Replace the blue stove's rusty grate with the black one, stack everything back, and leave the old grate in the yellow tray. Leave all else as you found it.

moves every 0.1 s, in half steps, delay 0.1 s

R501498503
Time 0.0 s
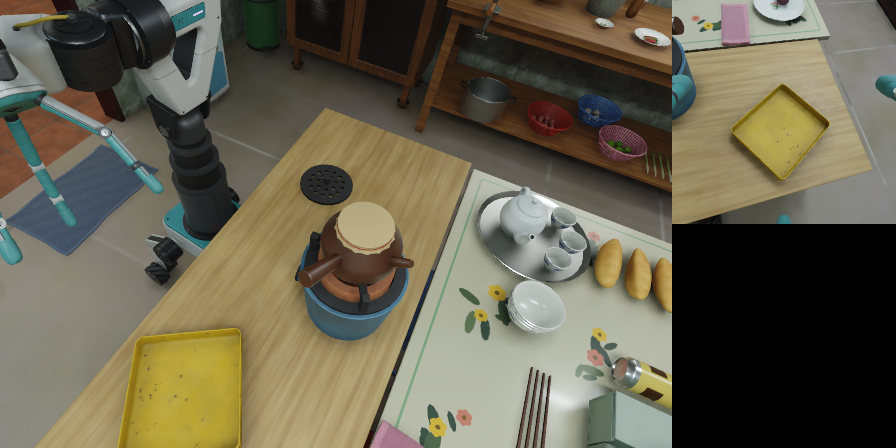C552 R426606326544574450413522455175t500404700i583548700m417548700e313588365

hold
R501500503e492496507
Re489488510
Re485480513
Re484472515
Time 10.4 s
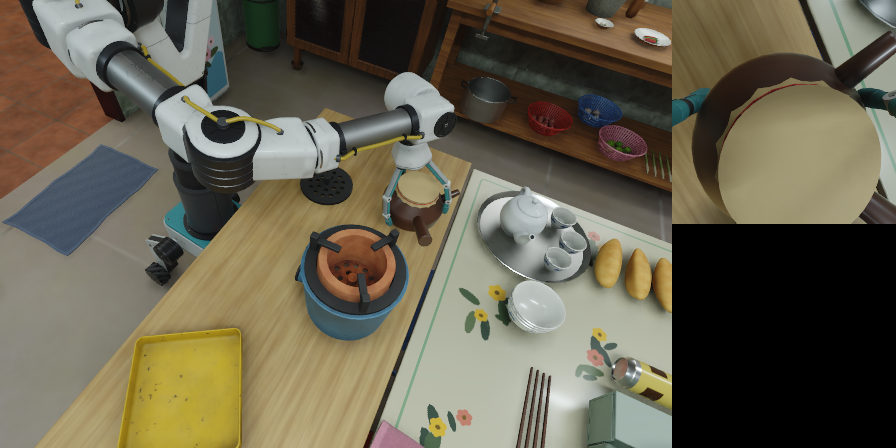C552 R560678402525597497518492402137t500427699i565539700m435539700e466600357

R498556504498494499500
R499538502
R498520504
R498506504
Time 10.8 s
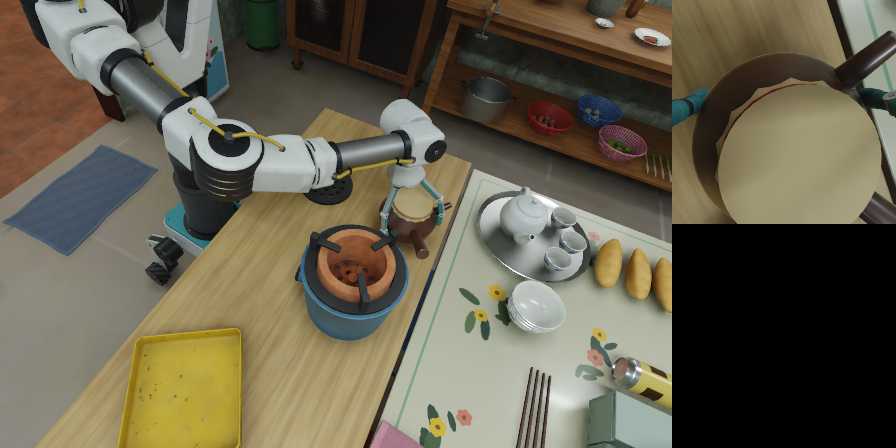C552 R560691403525597498522492403137t500427699i565539700m435539700e466607359

hold
hold
hold
hold
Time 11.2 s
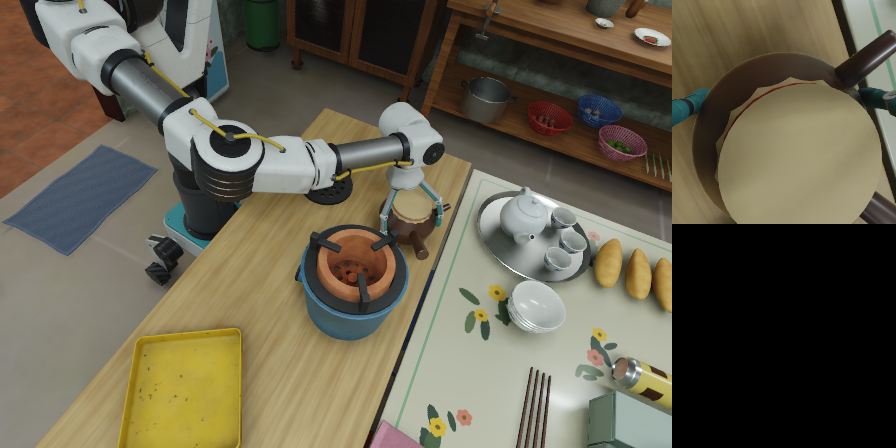C552 R560692403525597497523491403137t500427699i565539700m436540700e466607359

R498500499t500522501i471482501m529482501
R500498500t500501500i500500501m500500501
R500496500t500499500i501501500m499501500
R499492502t500499500i501501500m499501500
R499472502t500499500i501501500m499501500
R499448502t500499500i502501500m498501500
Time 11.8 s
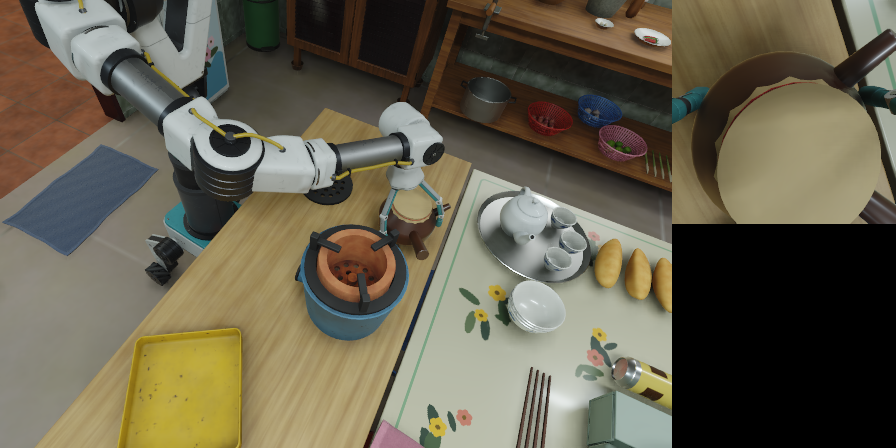C552 R560692403525597497522491403142t500424699i568540700m434541700e466607359

R499414502t500491501i507504500m492504500
R496392500502502501500t500484501i511506500m488505500
R487386489504512500500t500481500i513507500m486506500
R476390475507526499500t500489500
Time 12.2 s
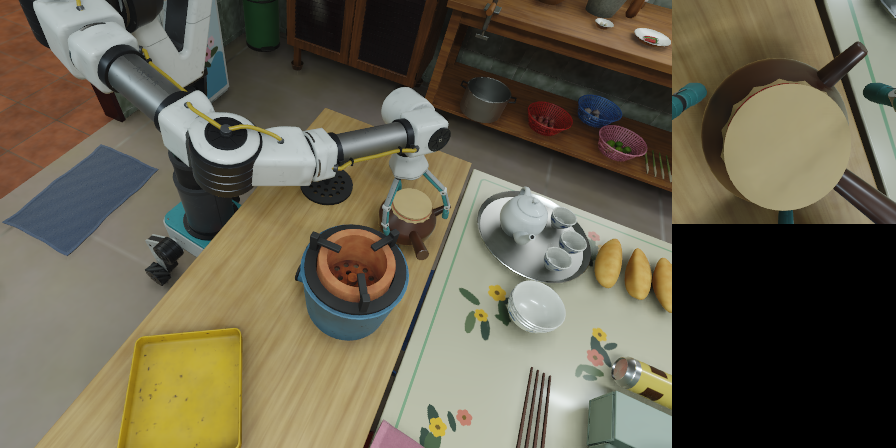C552 R560681402526597497522491403161t500413700i575544700m426545700e466602358

R467408462507538499500t500497500i504501500
R464424456509546500500
R462440455509548500500
R463448458510548498500
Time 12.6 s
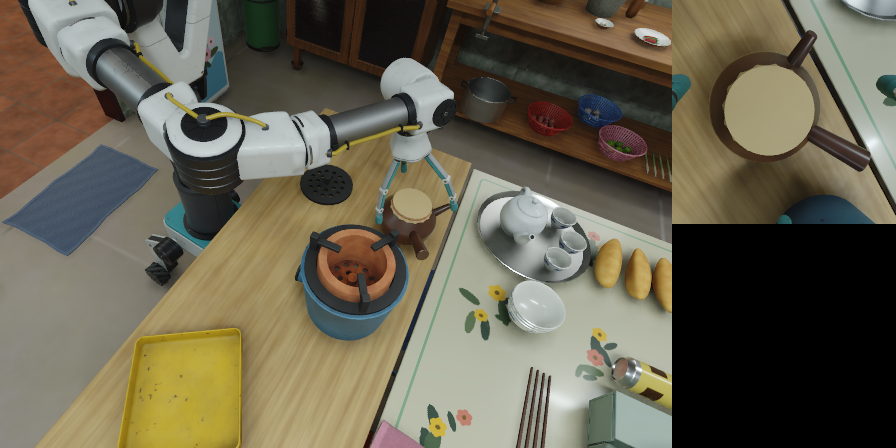C552 R556665397526597497505495400175t500403700i584548700m417549700e462594351

R464452459510548498500
R465456461510548498500
R465460461510550498500
R467462462510550498500
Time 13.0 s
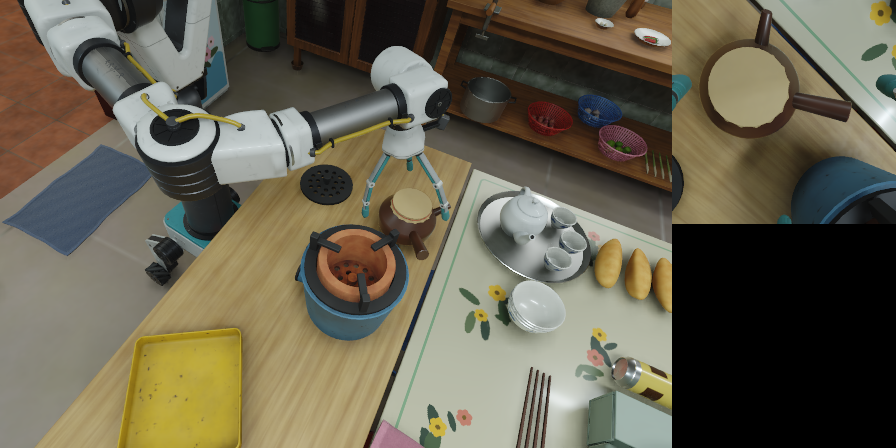C552 R550657390526596495478501402175t500403700i584548700m417549700e456591345

R469462463510550498500
R469464463510548498500
R469466463510548498500
R469466463510548498500
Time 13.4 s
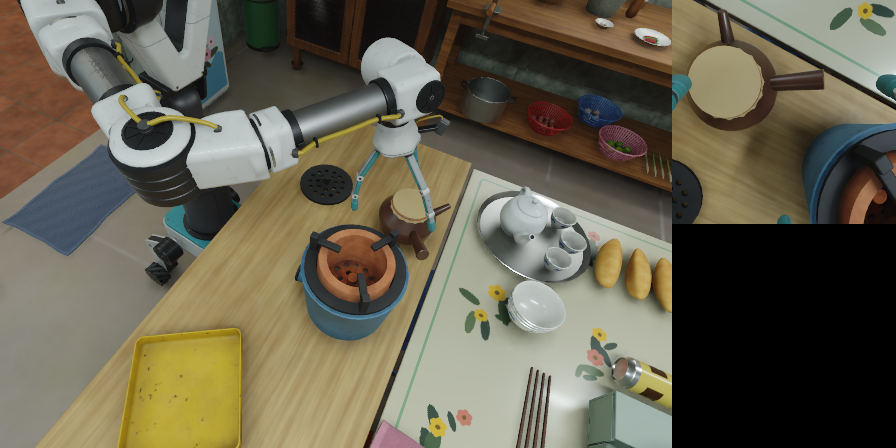C552 R545652383526596494452507413175t500403700i584548700m417549700e451589341

R469468463510550498500
R469468463511550496500
R469468463509548495500
R467468462509548495500
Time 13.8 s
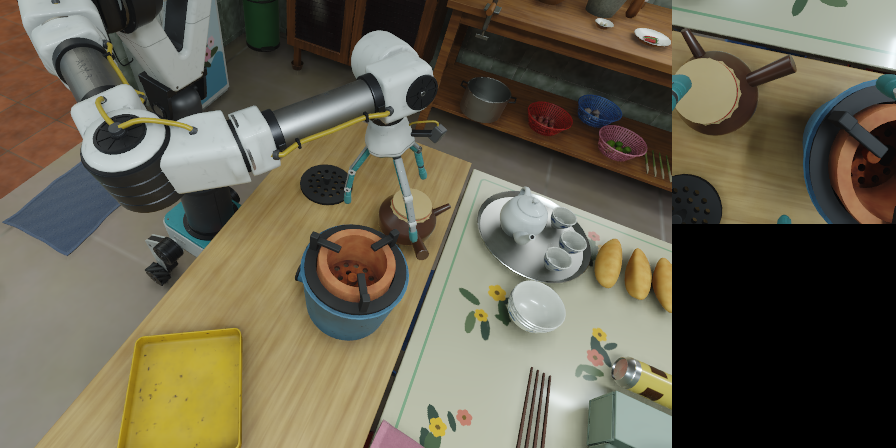C552 R540647377526596492430513430175t500403700i584548700m417549700e446588337

R467468462508548497500
R465468461510550498500
R466468459511550496500
R464468459509548495500
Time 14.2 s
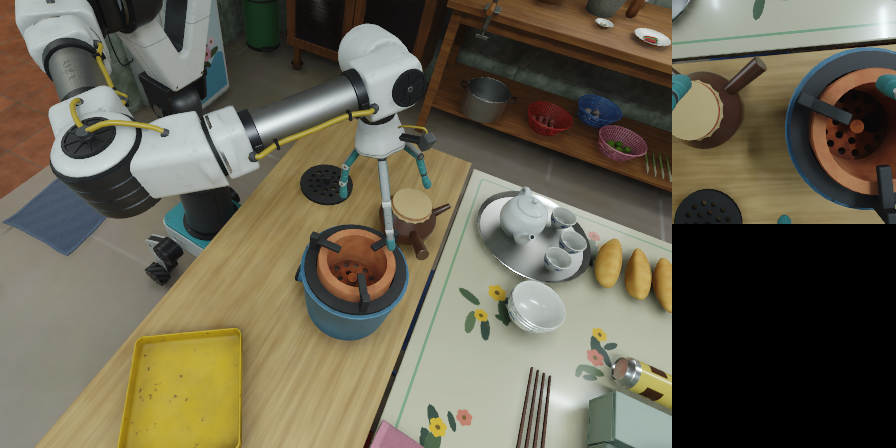C552 R535642370525596490414518452175t500403700i584548700m417549700e440586333

R462468455509548495500
R461470452509548495500
R458472449509548495500
R456476448509546495500
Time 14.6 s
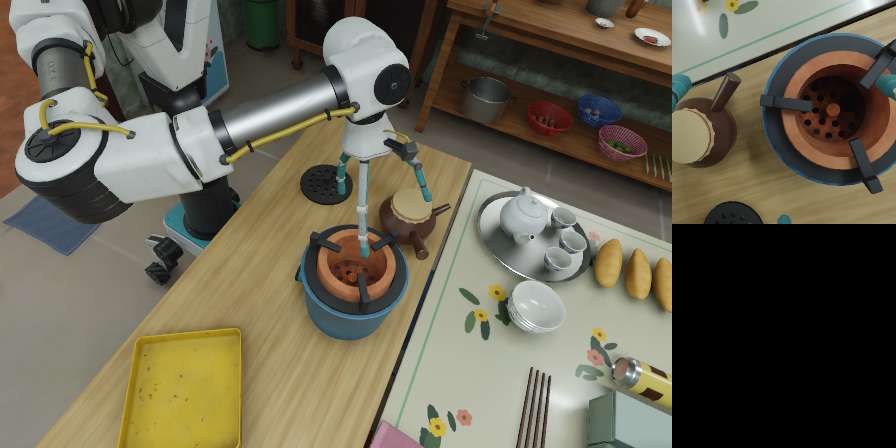C552 R529637362525596489405523478175t500403700i584548700m417549700e433585330

R456482448508540497500
R461492452506534496500
R469506463505526498500
R478518476503520499500
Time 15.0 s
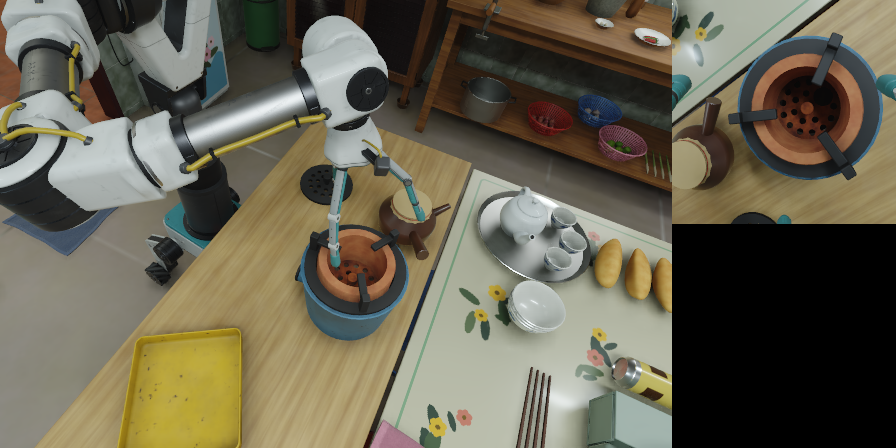C552 R522634353525596488403526503175t500403700i584548700m417549700e425585326

R489516490
R496508498500506500500
hold
hold
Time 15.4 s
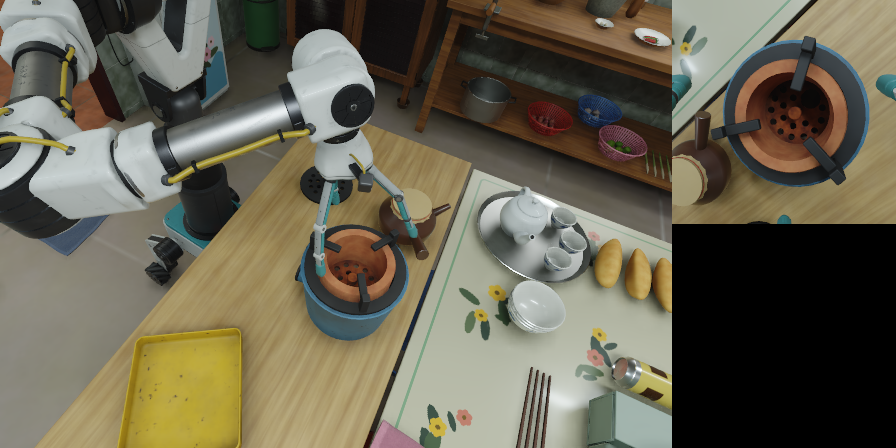C552 R519637350524596487404526512175t500403700i584548700m417549700e422586325

hold
R507512499504500506500t500505500i496498500m504497500
R513524495506500512500
R519540493510500520500t500504500i496498500
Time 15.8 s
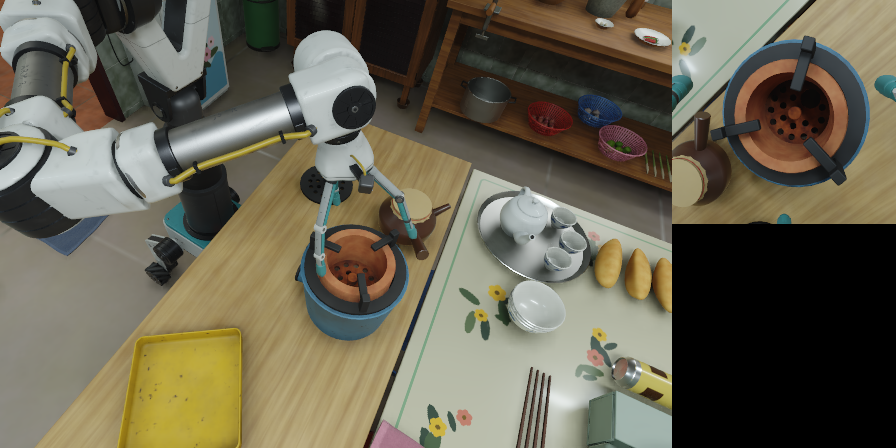C552 R519638349523597488404525512174t500406700i581547700m419547700e422586325

R520550492514498527500t500504501i495497501m505497501
R516556494517498530500t500512503i484491504m515491504
R513558495515500529500t500503501i497498501m503498501
R510558498511500523500t500496498i505503498m495503498
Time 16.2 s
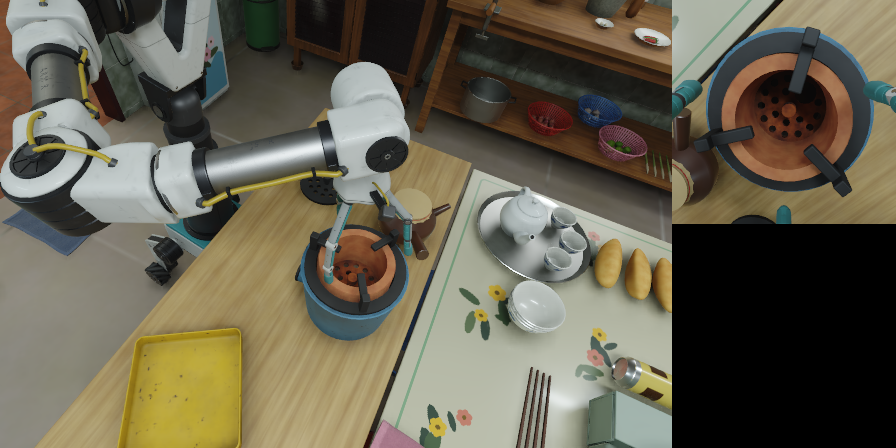C552 R522646348509600496401509513151t500416702i570541702m429540702e430589328

R504558500506500514500
R502552501t500496499
R500540500
R499524502
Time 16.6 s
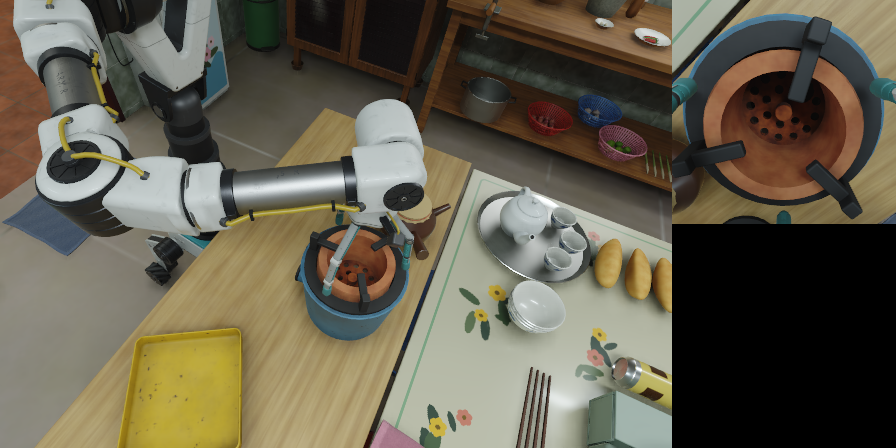C552 R522656348500600500401500513169t500409699i579545699m421545699e435593331

hold
hold
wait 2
Rt500505500i495497500m505497500
Rt500510500i490494500m510494500
